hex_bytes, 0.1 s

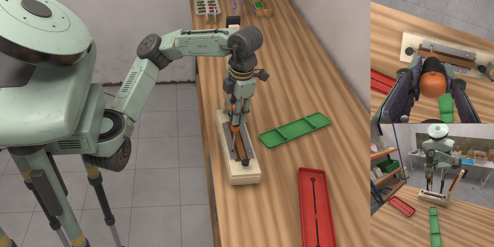R 148 653 746, 1 100 1, -32 0 95, 31. Base. Camera 889, -1 68 73, 100 1 0

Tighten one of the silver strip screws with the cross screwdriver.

7FC8027E7800800800D19800800800
